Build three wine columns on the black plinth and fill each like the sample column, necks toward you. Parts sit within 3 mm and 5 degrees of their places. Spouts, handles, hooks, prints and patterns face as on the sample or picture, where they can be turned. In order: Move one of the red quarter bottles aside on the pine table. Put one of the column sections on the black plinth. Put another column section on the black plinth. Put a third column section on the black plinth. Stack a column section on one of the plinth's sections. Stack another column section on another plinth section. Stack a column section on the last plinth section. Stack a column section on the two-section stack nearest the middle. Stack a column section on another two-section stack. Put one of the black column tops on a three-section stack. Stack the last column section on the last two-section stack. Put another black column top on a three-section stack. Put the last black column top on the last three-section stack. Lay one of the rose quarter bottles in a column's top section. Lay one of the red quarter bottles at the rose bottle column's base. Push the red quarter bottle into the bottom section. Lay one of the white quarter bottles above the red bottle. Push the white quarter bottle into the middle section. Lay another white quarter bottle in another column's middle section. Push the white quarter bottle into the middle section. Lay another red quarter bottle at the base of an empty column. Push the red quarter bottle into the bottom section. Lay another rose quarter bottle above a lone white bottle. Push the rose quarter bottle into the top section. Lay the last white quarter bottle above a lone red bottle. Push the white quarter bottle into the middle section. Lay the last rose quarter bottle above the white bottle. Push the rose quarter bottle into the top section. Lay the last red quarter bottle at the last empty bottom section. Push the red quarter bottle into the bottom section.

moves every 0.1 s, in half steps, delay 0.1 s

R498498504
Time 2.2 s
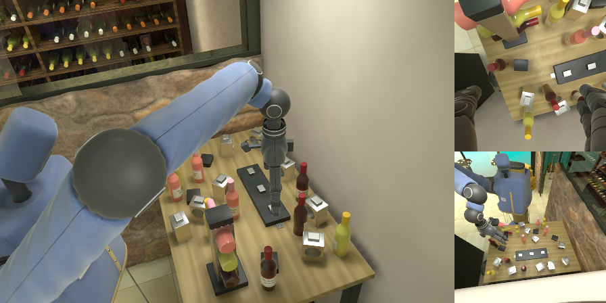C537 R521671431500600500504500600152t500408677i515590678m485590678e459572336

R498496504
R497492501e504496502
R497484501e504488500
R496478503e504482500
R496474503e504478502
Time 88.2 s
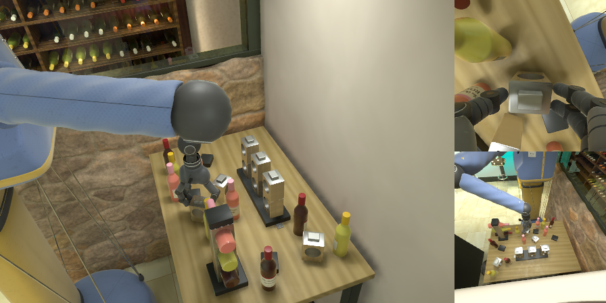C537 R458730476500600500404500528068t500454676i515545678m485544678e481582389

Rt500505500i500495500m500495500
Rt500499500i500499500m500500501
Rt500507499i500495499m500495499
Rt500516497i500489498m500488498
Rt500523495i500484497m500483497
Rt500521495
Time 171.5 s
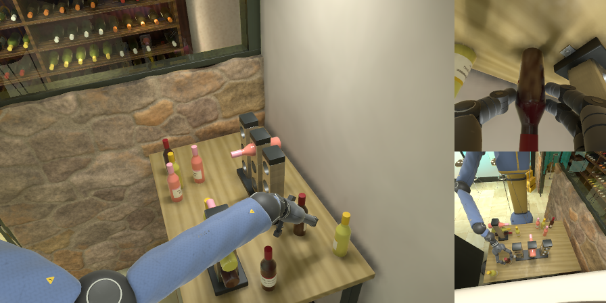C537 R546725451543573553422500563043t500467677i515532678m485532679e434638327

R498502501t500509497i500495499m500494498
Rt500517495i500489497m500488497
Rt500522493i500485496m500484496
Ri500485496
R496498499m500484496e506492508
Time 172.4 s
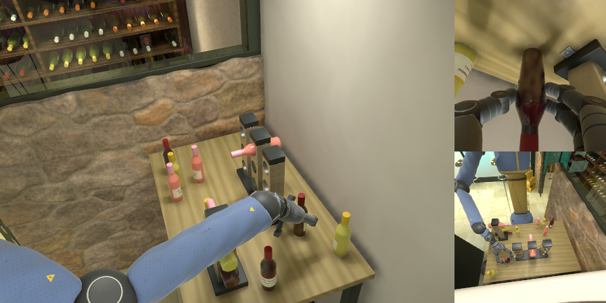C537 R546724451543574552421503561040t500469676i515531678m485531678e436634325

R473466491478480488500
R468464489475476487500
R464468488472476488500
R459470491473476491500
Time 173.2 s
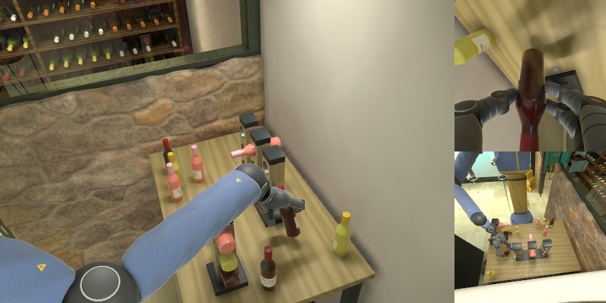C537 R531713446541583538409534524040t500469676i515531678m485531678e441619320

R446468508473474491500
R443466512473472491500
R444464516473474491500
R442466522475474491500
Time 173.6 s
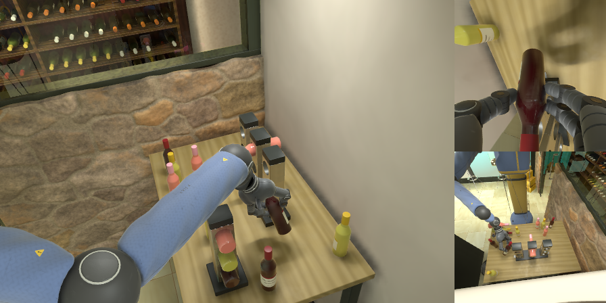C537 R520708447541586529410543498040t500469676i515531678m485531678e444611323

R443466526475474491500
R443468528476472489500i500484495m500483495
R444468532476472489500e513464545
R444474530476472489500e512464549
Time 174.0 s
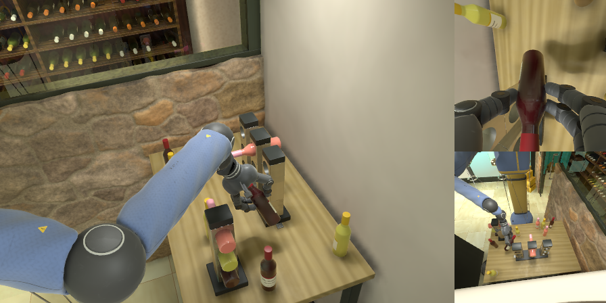C537 R508702452543588523417548472039t500470676i515532678m485531678e446604329

R449474534478472490500
R449478536478472488500
R451482536476474487500
R453486537476474487500
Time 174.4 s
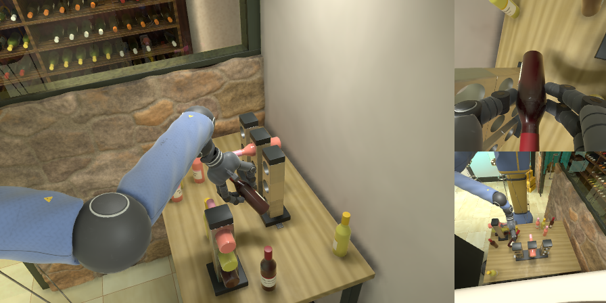C537 R497698459546587517430548448039t500470676i515532678m485531678e448597340

R457492536476474487500
R460498533476472487500
R464502534478472488500
R468506535479474486500
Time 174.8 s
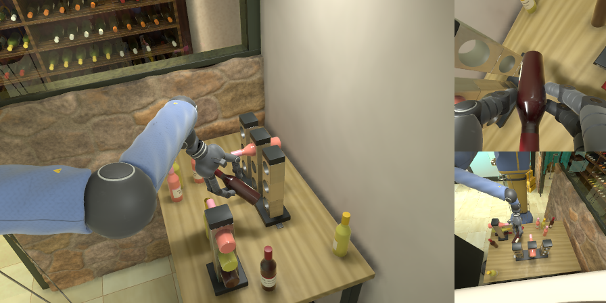C537 R489698467551585513447543427039t500470676i515532678m485531678e448594352

R468512533477474485500
R471516531477474485500
R475520531477476485500
R479524532475476485500
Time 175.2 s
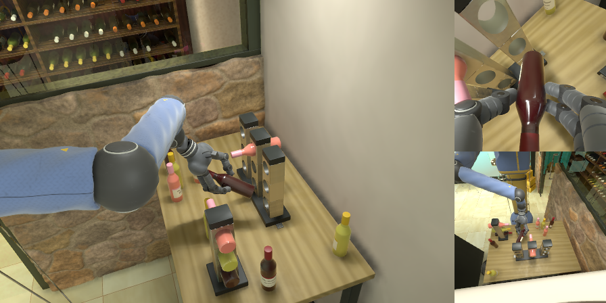C537 R484702474558581510468534412039t500470676i515532678m485531678e447594365

R481528530475476485500
R482530528477476485500
R484532527477476485500
R487534525475476485500
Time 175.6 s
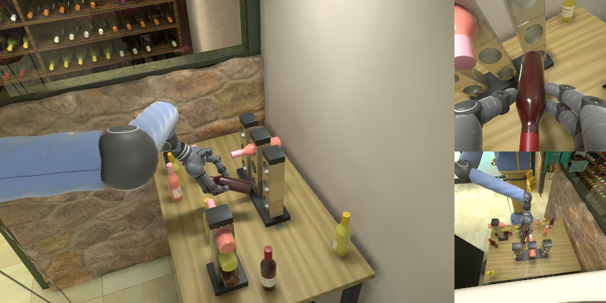C537 R480710480564576507488519403039t500470676i515531678m485531678e444595379

R489538526475476485500
R489538526475476485500
R491538525473478484500
R494538523473478486500
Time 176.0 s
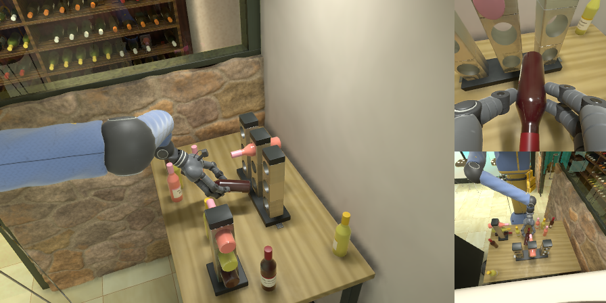C537 R479719486571570505507500400039t500469676i515531678m485531678e439599393

R494538521473478486500
R497534520473480486500
R497528518474482489500
R500520515477484492500e478520535
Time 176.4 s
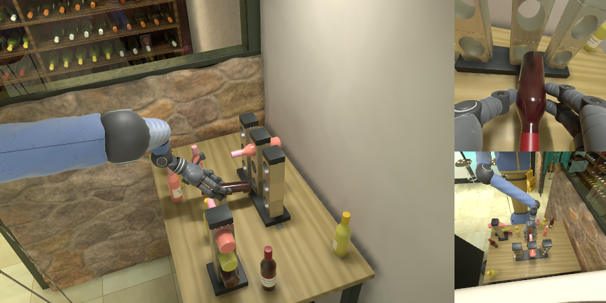C537 R479728490577564502522477405039t500469676i515531678m485531678e433602405

R508508508483488493500e488522513
R511500505491494495500e496518501
R508496502e499512498
Ri500483494m500484496
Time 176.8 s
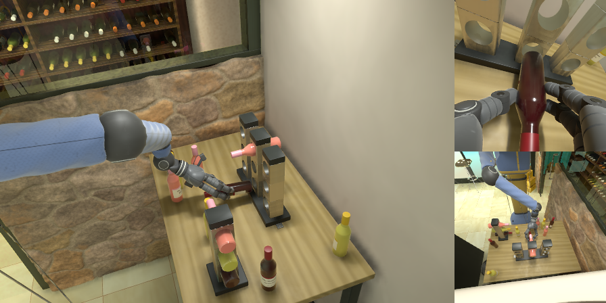C537 R481731492579562501528467410039t500469676i515531678m485531678e431606407

hold
hold
hold
hold
hold
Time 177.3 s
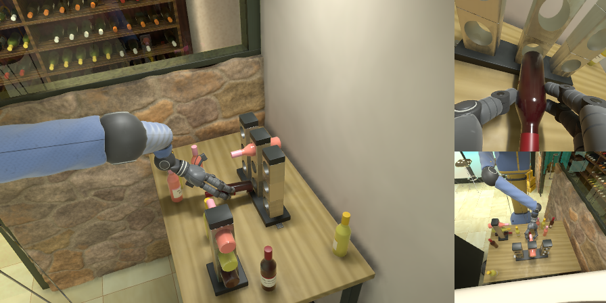C537 R482731492579562501527467410039t500469676i515531678m485531678e431606407

R496496499
hold
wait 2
R498494501501498496500
R501494502502496494500
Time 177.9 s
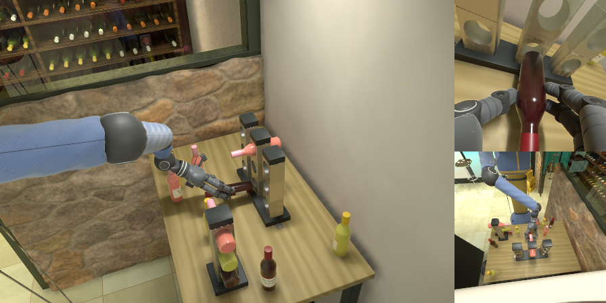C537 R482731492579561502528467410039t500469676i515531678m485531678e431606406

R503496503502496492500
R505496503503496490500e499512496
R505496503502496492500e501516490
R506496502e501518488
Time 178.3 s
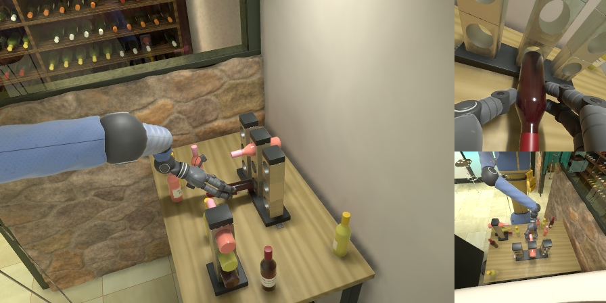C537 R483731492582557505529467410039t500469676i515531678m485531678e432607405

R503494503e500514492
R503494503501500498500
R506492502
R505494503
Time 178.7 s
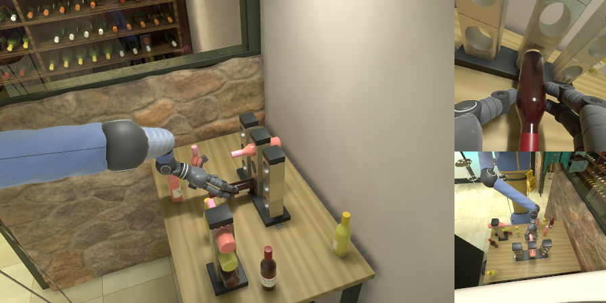C537 R485732493582557505529467410039t500469676i515531678m485531678e432609404

R503494503
hold
hold
hold
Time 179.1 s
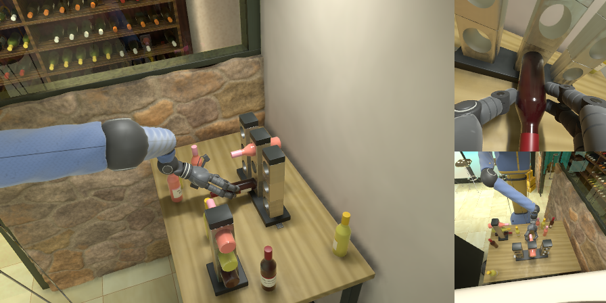C537 R486731493582557505529467410039t500469676i515531678m485531678e432608404

R507494504
R519494507
R530492510
R536492514
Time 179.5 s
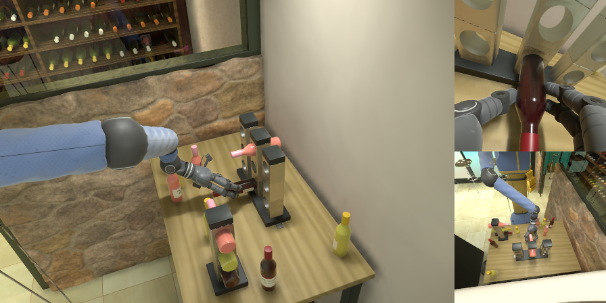C537 R491731494582556505528466410039t500469676i515531678m485531678e432608405

R540494515
R538494514e495512503
R528494510e498518493
R517494505e498520493
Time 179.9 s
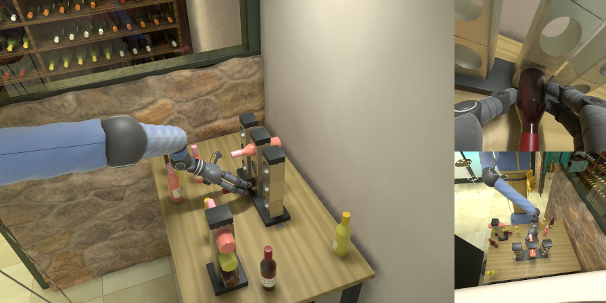C537 R499731497582557505528466410039t500469676i515531678m485531678e431609405

R505494503
hold
hold
R498500499499500502500t500515495i500489497m500488497
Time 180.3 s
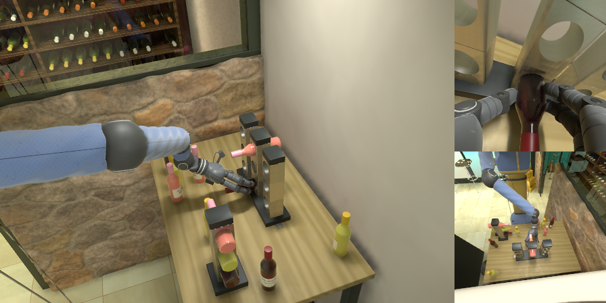C537 R501731498583556505528467410038t500469676i515529677m485531678e431610404

Rt500505499i500496499m500496499
Rt500499500i500501500m500501500
Rt500498500i500502500m500502500
Rt500498500i500503500m500503500
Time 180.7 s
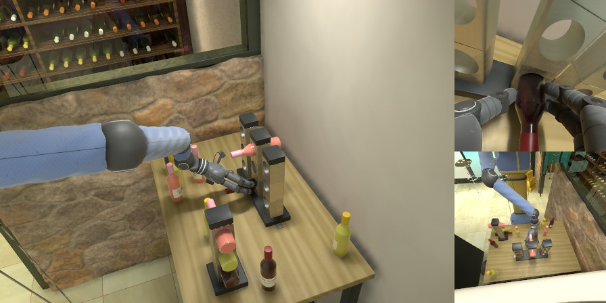C537 R501731498582557505529467410043t500467677i515531677m485533678e431610404

R498498501t500497500i500504500m500504500
Rt500491500i500509501m500508500
R485498496i500507501m500506500
R463498490t500495500i500505501
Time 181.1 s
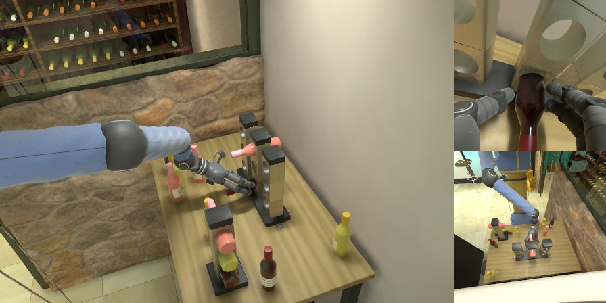C537 R500732497582557505529467410057t500459677i515538677m485539678e431610404

R443498482
R426498476
R424498473i500501500
R433498478
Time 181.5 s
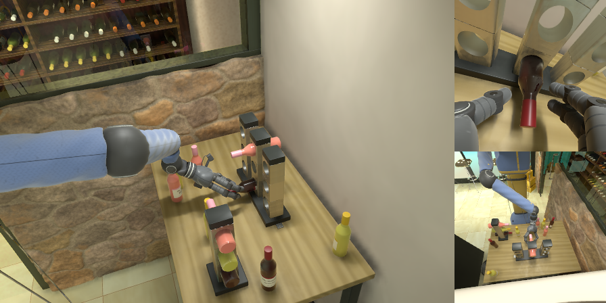C537 R486731492582557506529467410060t500458677i515540678m485540678e433611399

R446496479
R454496479
R466496474
R478494467
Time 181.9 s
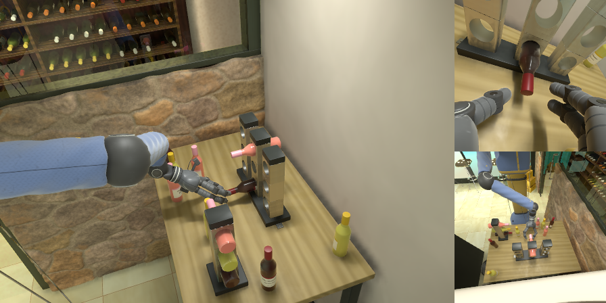C537 R476731487582557506529467410060t500458677i515540678m485540678e434614395

R492492461e511506468
R504492462
R507492475
R503494490
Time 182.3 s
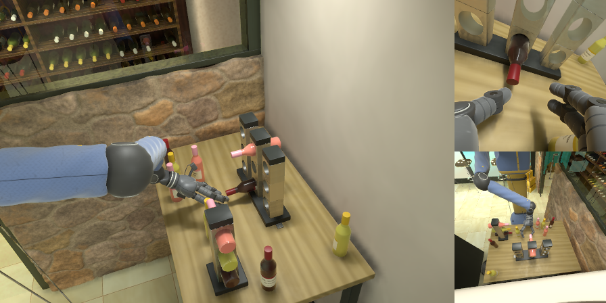C537 R476730479582557505529467410060t500458677i515540678m485540678e437614389

hold
hold
R499496502
R508498502
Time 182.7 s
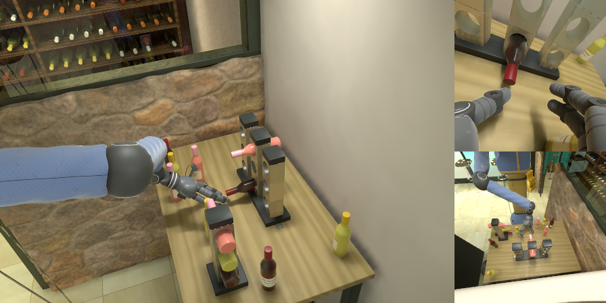C537 R476730479582557505529467410060t500458677i515540678m485540678e437614389

R517500505
R523496508
R522490510
R522488510
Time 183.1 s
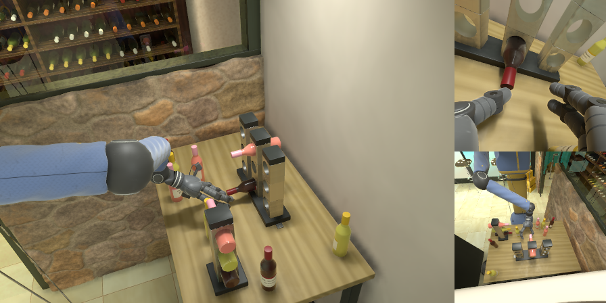C537 R481730480582557505529466410060t500458677i515540678m485540678e437611389

R522488510
R517492507
R511496505
R507498504
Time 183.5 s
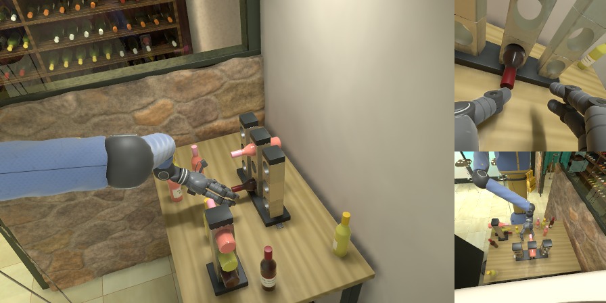C537 R486729482582557505529467410060t500458677i515540678m485540678e437609390

R505498503
hold
R499496502
hold
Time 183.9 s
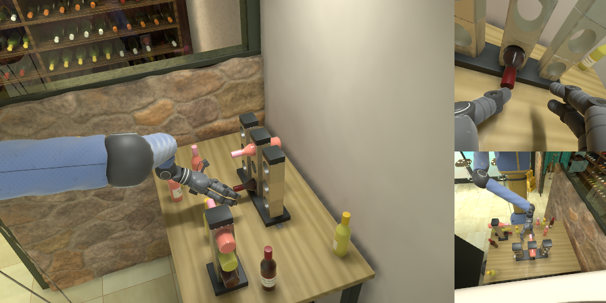C537 R487729483582557505529467410060t500458677i515540678m485540678e437609391

hold
R498498499
hold
R496498499t500496500i500504500m500504500
R484496498t500492500i500506500m500506500
R472496495501502502500t500494500
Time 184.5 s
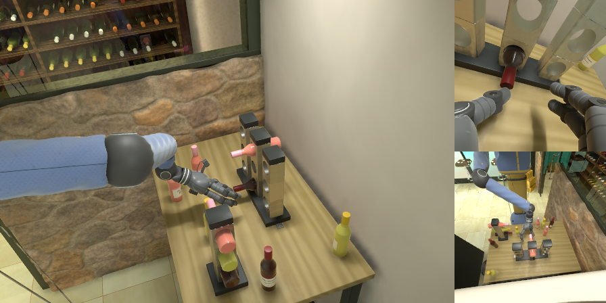C537 R486729482582557505529467410067t500454677i515543678m485543678e438609390

R473492499508506508500t500497500
R477488508514510516500i500502500m500502500
R476484518519514522500
R471478523521518522500
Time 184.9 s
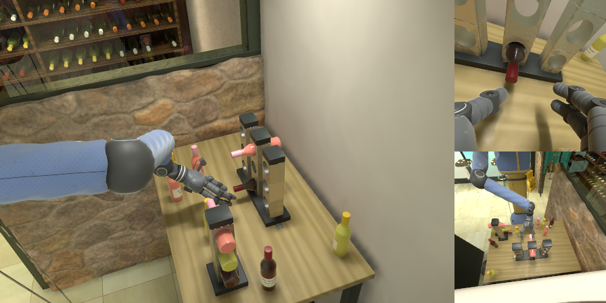C537 R481727483576565506525479406072t500451677i515546678m485546678e439610386

R467472530518522524500
R466468534518524524500
R467466537517524523500
R466466534517524523500
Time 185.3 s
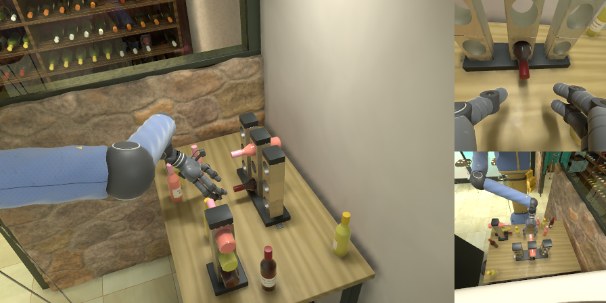C537 R474721490564577504511496401073t500451677i515547678m485547678e438612386

R466462534517526521500e492500521
R466460532515526521500e498470529
R466458532515526521500e503442534
R467456530515526523500e504434532
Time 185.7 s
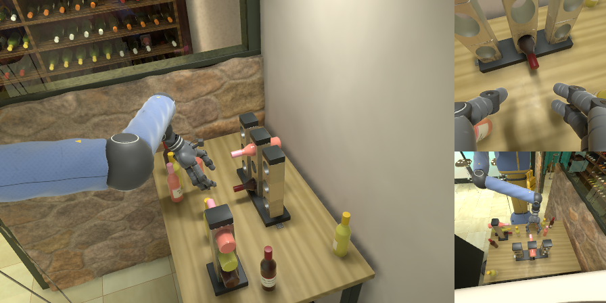C537 R467714496552585503493508401073t500451677i515547678m485547678e437610390

R466454528515526523500e503432528
R466454526515528523500e502434523
R466456526514528525500e500438523
R465456524512526524500e502434515
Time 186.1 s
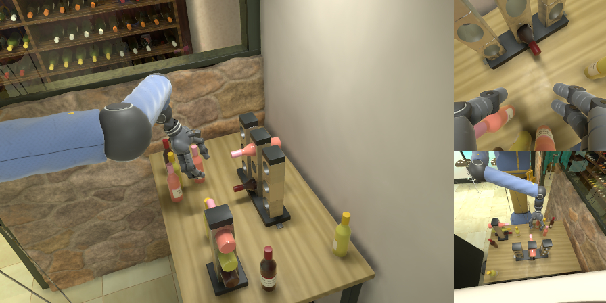C537 R458704503536593504468517407073t500451677i515547678m485547678e438591397

R465458524513526522500e501436511
R465460522513528522500e500450508
R463462523514528525500e502476499
R459470520514526525500e506504487
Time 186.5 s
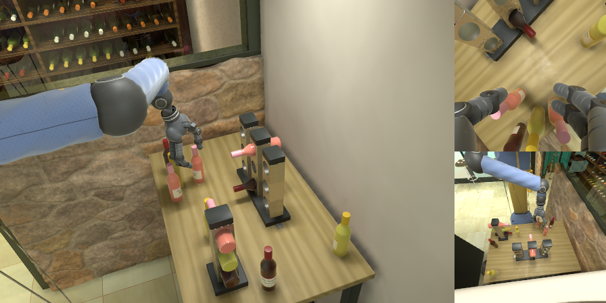C537 R450696508521597508446518418073t500451677i515547678m485547678e439580398

R461474523515526523500
R459482522515528523500
R453494522512528524500
R453498522513526522500
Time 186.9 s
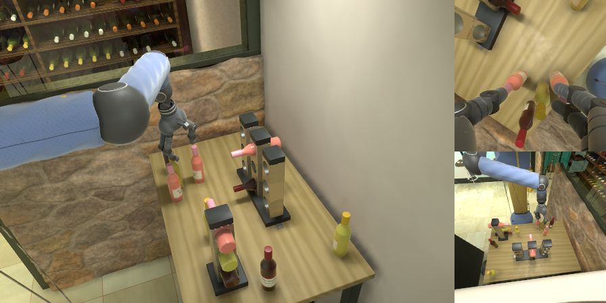C537 R441692513506599515427515433073t500451677i515547678m485547678e440585394

R454506523513526522500
R457510522513528522500
R462516519511528522500
R469520514509526519500
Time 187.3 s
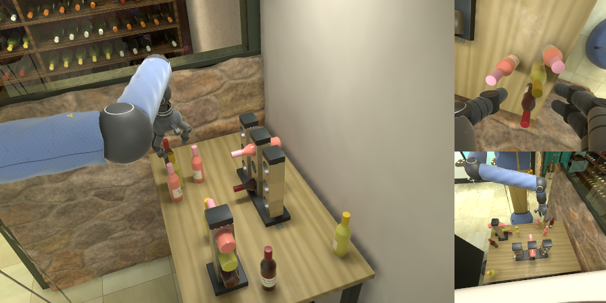C537 R432695517494597524413507451073t500451677i515547678m485547678e440595390

R481520509506522516500
R491516504503516511500
R495506503
R496500501499502502500
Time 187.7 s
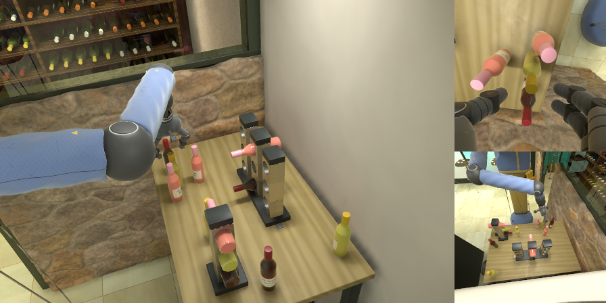C537 R429698518489596527408500462073t500451677i515547678m485547678e440602387

R496498501
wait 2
R498498501
hold
R497498503
hold
